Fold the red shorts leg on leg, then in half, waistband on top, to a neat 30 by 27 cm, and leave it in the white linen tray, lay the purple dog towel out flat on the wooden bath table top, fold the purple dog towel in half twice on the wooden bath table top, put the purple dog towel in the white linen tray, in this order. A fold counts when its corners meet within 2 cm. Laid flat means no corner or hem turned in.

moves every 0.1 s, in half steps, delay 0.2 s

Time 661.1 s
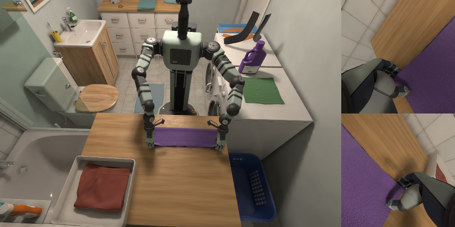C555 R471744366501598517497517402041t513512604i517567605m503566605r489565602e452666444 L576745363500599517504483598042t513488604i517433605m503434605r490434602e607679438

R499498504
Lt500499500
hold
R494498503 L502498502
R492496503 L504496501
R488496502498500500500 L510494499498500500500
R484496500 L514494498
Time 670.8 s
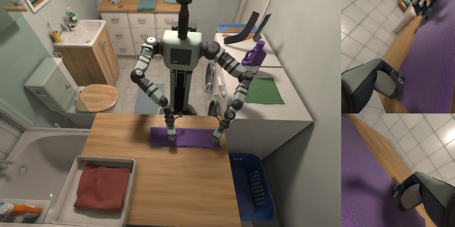C555 R505746371504596471511471405000t518537567i515540604m505537563r492534556e449671445 L572746370486597480557525578000t518463568i515461604m505464563r491467556e627685457

hold
R498500502i500501500
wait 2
R498502502i500502501 L500500502
hold
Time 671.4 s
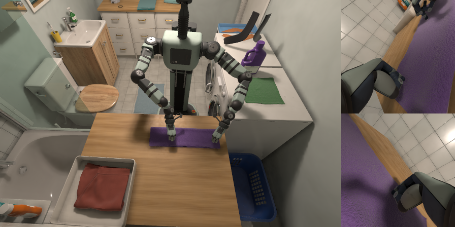C555 R505747371504596471511471405000t518537567i515539604m505537563r492534556e449672445 L572748370486597480557525578000t518463568i515461604m505464563r491467556e627686457

R498504502 L499502504
R498506502 L498504502
R498508502i499502501 L498504502i499498501
R498510502 L498504502
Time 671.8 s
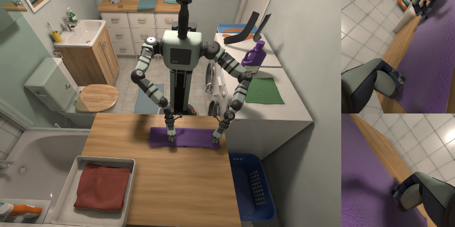C555 R505747371504596471511470405000t518537567i515539604m505537563r492534556e450672445 L572748370486597480557525578000t518463568i515461604m505464563r491467556e627686457

hold
hold
R498508502 L499502504i500498500
R498508500i499503501 L497502508
R499508496 L498502516e505508509
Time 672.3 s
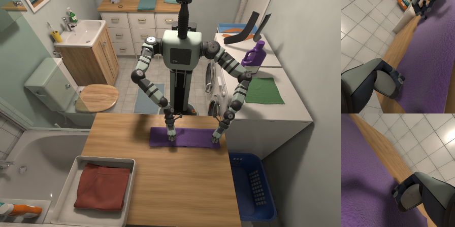C555 R506747371504595470511470405000t518537567i515540604m505537563r492534556e450672445 L572748370486597480557525578000t518463568i514460605m505464563r491467556e627686457

R499508494 L499502522500500502500i500502500
R499508492500498502500 L497502525
R499508490500496502500 L496502527500498500500
R499508490502496500500i499506502 L496502529
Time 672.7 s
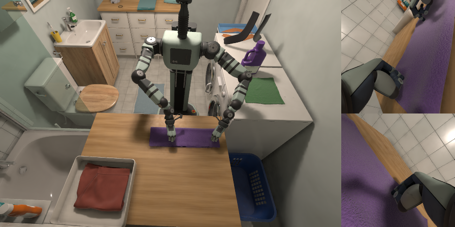C555 R506747370504595471511470405000t518537567i515538604m505537563r492534556e451673445 L572748373485597479557526578000t518463568i514457605m505464563r491467556e629687460

R499508490i498507502 L494502529500498500500
R499508490500498500500 L494504529i500502499
R501508490i498507502 L494504529498498500500
R501510492500498500500 L492502529i500502499
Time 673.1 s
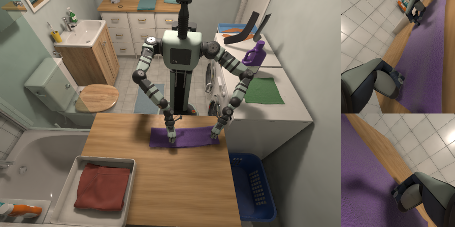C555 R506747367505596471513471405000t518537567i515539604m505537563r492534556e452673444 L571748379485597479556526579000t518463568i514459605m505464563r491467556e632686463

R501510492i498507502 L490502530
R501508492502496502500 L490502530
R503510490 L490502528500498500500i500502499
R503510490500498500500 L489502526
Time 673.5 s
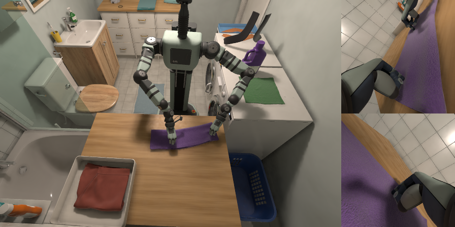C555 R507747365505595471514470406000t518537567i515540604m505537563r492534556e454673444 L570748385485596478555527579000t518463568i514460604m505464563r491467556e634685466

R503510492500498500500i499507502 L490504528500498500500
R501510494 L488502526
R501510494502498500500 L489502522i500502499
R501510496 L492504515500500500500
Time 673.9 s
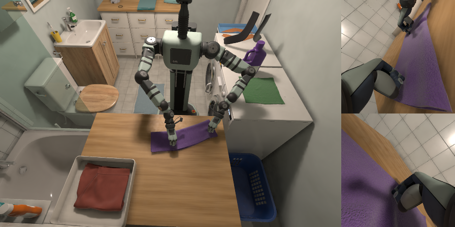C555 R507747362505595471516470406000t518537567i514540605m505537563r492534556e456674444 L568748390485596477553527580000t518463568i515460604m505464563r491467556e636684469

R502510498 L493502511i501503499
Ri499506501 L495502507i501504498
Ri499505501 L497502505500500500500i501505498
Li501506498
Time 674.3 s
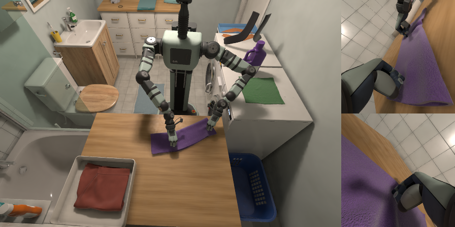C555 R508747361506596471517471406000t518537567i514541605m505537563r492534556e457674444 L566748393485596477553528580000t518463568i515461604m505464563r491467556e636684469

Ri499505502 Li501506498
R498508502 Li501506497
R498500502i499504501
R496492503i499503501 Li500504498
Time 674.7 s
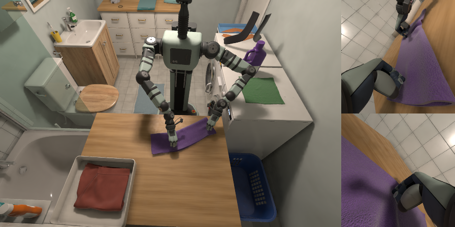C555 R508747361506596471517471406000t518537567i514542605m505537563r492534556e457674444 L566748393485596476553528580000t518463568i516465603m505464563r491467556e636684469

R492480501 Li500504498
R488468502498502500500i500500499
R482472504i500497499
R477482507500502500500i501497499 Li499500500
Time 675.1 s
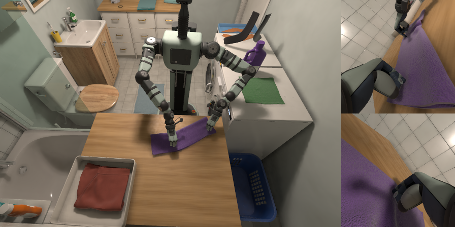C555 R507744361506596472517471406000t518537567i514545606m505537563r492534556e455671443 L566749393485596477553528580000t518463568i516468601m505464563r491467556e636684470

R469490506i500500501 Li499500500
R460494506i500498500
R454498506 Li499499500
R450498507e461500512
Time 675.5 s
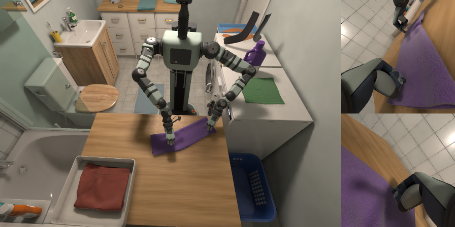C555 R502741362505596471516471406000t518537567i514543605m505537563r492534556e449668444 L566749393485596477553528580000t518463568i516469601m505464563r491467556e636684470

R449496507 Li499498501
R451498509
R459500508
R467504507 Li498498501
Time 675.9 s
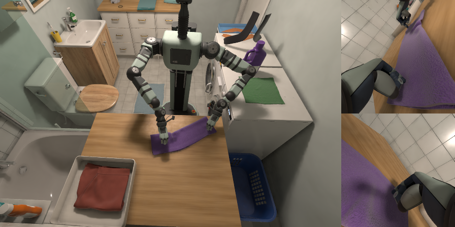C555 R491740363505596471516471406000t518537567i514540605m505537563r492534556e441667447 L566749393485596477553528580000t518463568i516468601m505464563r491467556e636684470

R477506505
R485506506 Li498497501
R491506505
Li498497501
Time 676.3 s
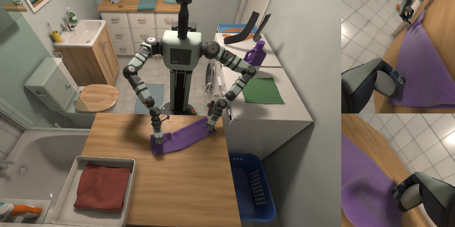C555 R484741364505596471516471406000t518537567i514540605m505537563r492534556e437667449 L566749393485596477553528580000t518463568i516468601m505464563r491467556e636684470

hold
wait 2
R498498502 L498502500
R494498503 L496502499 B500500501
R486498504500502500500 L490500497500502500500 B500500504
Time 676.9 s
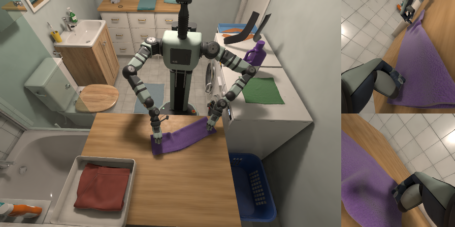C555 R484742364505596471516471406000t518537567i514540605m505537563r492534556e437667449 L566749393485596477553528580000t518463568i516467601m505464563r491467556e636684470

R481498507500504500500 L483500496 B500500508
R475500507500504500500 L477502495500504500500i499498501e486520488 B500500511
R467500510500506500500 L473502493500506500500i499499501 B500500513
R463498512500506500500 L469502492500506500500 B500500516
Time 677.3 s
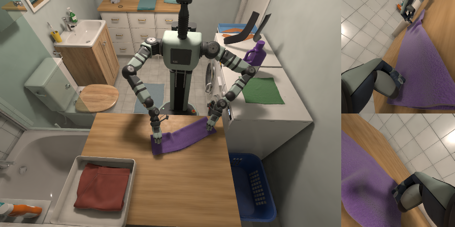C555 R483742364505596471516471406000t518537567i514540605m505537563r492534556e436666448 L566749393485596477553528580000t518463568i516467601m505464563r491467556e636684470

R457498513500506500500 L465500492500508500500 B500500518
R455498512500508500500e471500515 L461502490500508500500 B500500519
R453498514500510500500e471504516 L459502489500508500500i499498500 B500500521
R449500515500510500500 L457500489500508500500 B500500522
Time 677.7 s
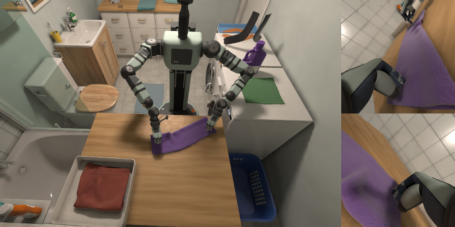C555 R483742364505596471516471406000t518537567i514540605m505537563r492534556e434665446 L566749393484596477553528580000t518463568i516467601m505464563r491467556e635688472

R449500517500508500500 L455502488500510500500i498497501 B500500522
R448498516500508500500 L456502487498510500500 B500500522
R452498515500508500500 L458500491500508500500 B500500522
R454500516500508500500 L460500490500508500500 B500500521
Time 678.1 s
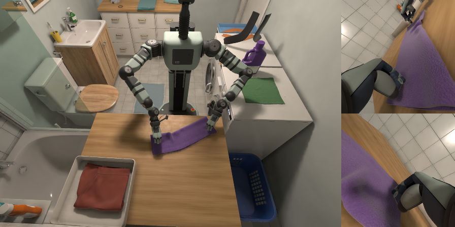C555 R483742364505596471516471406000t518537567i514540605m505537563r492534556e433664444 L565749393484596477553528580000t518463568i516467601m505464563r491467556e634691474

R456500513500508500500 L462502489500508500500i499499500 B500500519
R462498511500508500500 L464502491500508500500e477514477 B500500517
R465498510500506500500 L470502493500506500500e479514481 B500500515
R471500510500504500500 L474500494500506500500i499500501 B500500513
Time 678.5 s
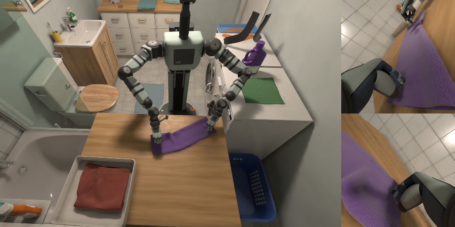C555 R483742364505596471515471406000t518537567i514540605m505537563r492534556e432663442 L565749393484596477553528580000t518463568i516466601m505464563r491467556e633693475

R477500508500504500500 L480500497 B500500510
R485498507500504500500 L486502497i499501500 B500500507
R492498503 L492502499500502500500i500501499 B500500504
L496502500i499498500
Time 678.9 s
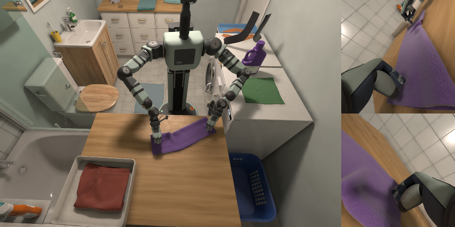C555 R483742364505596471515471406000t518537567i514540605m505537563r492534556e431663441 L565748393484596477553528580000t518463568i516467602m505464563r491467556e632694476

hold
R500498502
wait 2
R500500496 L500498502
R501502490 Li499499501
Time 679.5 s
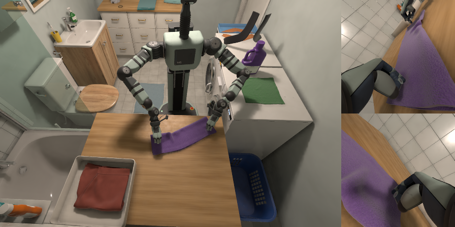C555 R483742364505596471515471406000t518537567i514540605m505537563r492534556e431663441 L565749393484596477553528580000t518463568i516467601m505464563r491467556e632694476

R501504486 L500500500i499500500
R501506486
R501510490
R501510492 L500500502
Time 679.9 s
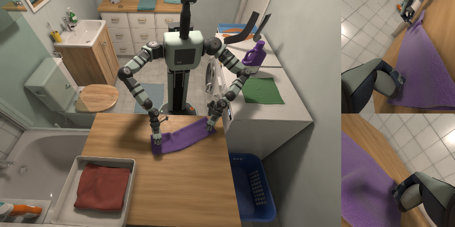C555 R483743362505596471515471406000t518537567i514540605m505537563r492534556e433664440 L565748393484596477553528580000t518463568i516467601m505464563r491467556e632694476

R500512496 Li499500500
R498512500 L500502502
R500512502 Li500501500
R500512502
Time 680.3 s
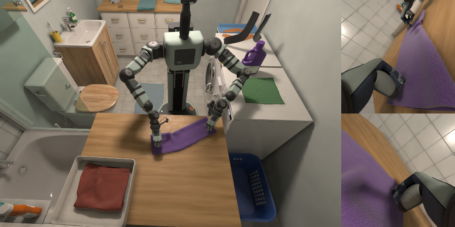C555 R483746360505596471516471406000t518537567i514540605m505537563r492534556e435666439 L565748393484596477553528580000t518463568i516467601m505464563r491467556e632694476

hold
hold
hold
R500506500 L498502502498500500500
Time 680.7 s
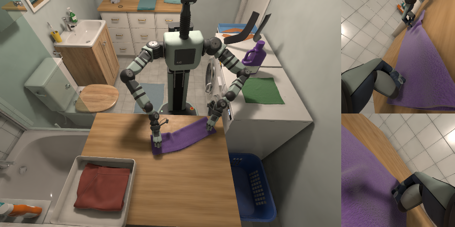C555 R483747360505596471515470406000t518537567i514540605m505537563r492534556e435666439 L565748393484596477553528580000t518463568i516467601m505464563r491467556e632694476

R501504494498500500500 L495502506i499500500
R501504488498498500500 L493502509500498502500i499499500
R502506480 L489502513500498502500i499499500
R503506472498500500500i499503501 L484502517i499499500
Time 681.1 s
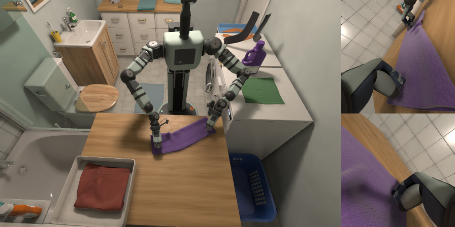C555 R483747358506595470516469406000t518537567i515538604m505537563r492534556e436667438 L565748394484596476553529580000t518463568i516467601m505464563r491467556e632694476

R503504470498500500500i499504501 L484502519
R503504472498498500500i499505502 L484502519500498500500
R505506474 L484502517
R504504476498498500500i499506502 L482502516i500501500
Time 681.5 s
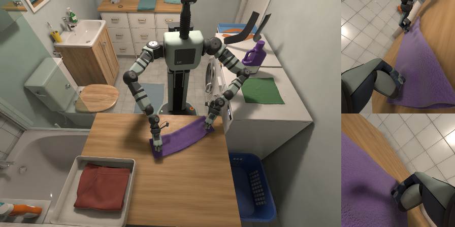C555 R484747352506595468516468407000t518537567i515538603m505537563r492534556e441668436 L562748397484596475552529580000t518463568i516466602m505464563r491467556e633695477

R506506477 L482502516498500500500
R506506477498500500500 L482502516i500502499
R508506477498500500500 L482502516500498500500
R508506477498498500500i499504501 L480502518
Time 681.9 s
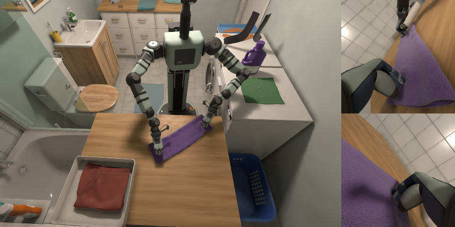C555 R486747346507594467517466407000t518537567i515540604m505537563r492534556e445670435 L558748400484595474551530580000t518463568i516466602m505464563r491467556e633696478

R510506477498498500500 L478502518
R510506479498498500500 L476502518498500502500e492516503
R512506481498498500500i500503501 L476502518498498502500
R514504481i500501500 L476502518
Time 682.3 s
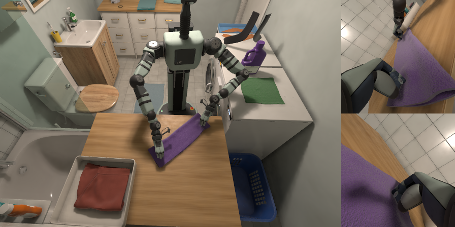C555 R488747340507594465518465408000t518537567i515540604m505537563r492534556e450673433 L554748403484595474550531581000t518463568i516468601m505464563r491467556e632698478

R514506483498500500500i500500499 L476502516
R513506487498498500500i500499500 L476502516
R511504489498498500500 L478502516500498500500
R509504491i500499500 L481502514
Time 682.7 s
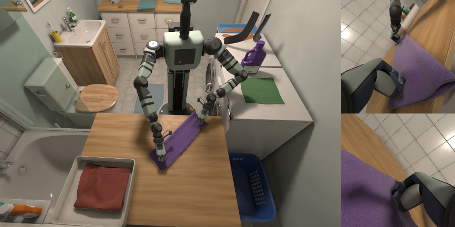C555 R491747336508593464519463409000t518537567i515538603m505537563r492534556e456675432 L549748406484595473549531581000t518463568i516468601m505464563r491467556e630700478

R509506495i500498499 L485502511
R506506499i500498499 L489502507
Ri500498499 L493502505
R502506504500498500500
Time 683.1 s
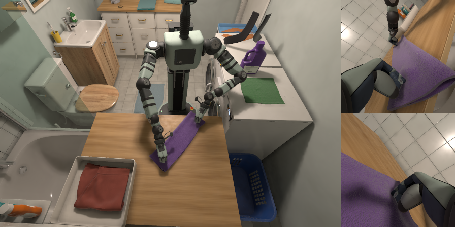C555 R492747334508593463519462409000t518537567i516535602m505537563r492534556e459677432 L546748408484595473549531582000t518463568i516468601m505464563r491467556e629701477

Ri500498499
R502506504500500500500
Ri500497499
L498502502
R504506502 L496502504
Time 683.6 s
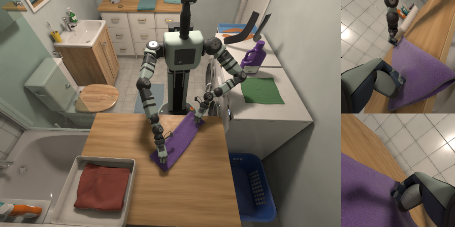C555 R493747334508592462519462410000t518537567i516533601m505537563r492534556e459677432 L546748408484595473549531582000t518463568i516468601m505464563r491467556e629701477

R506506499 L491502505
R511506495500498500500i500498499 L487502509
R513506493498498500500 L483502510498500502500i500499500
R513506491 L479502512498498502500e488518503
R515506491498498500500 L477502514
